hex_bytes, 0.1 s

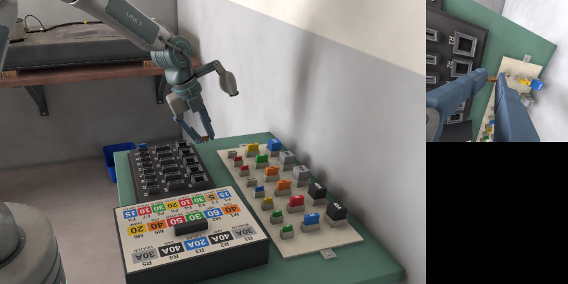R -12 456 918, 35 93 10, 90 -36 26, 19. Base. Camera 1336, 0 46 89, 100 0 0

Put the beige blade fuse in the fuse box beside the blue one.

82C6E279B800800800FF2800800800
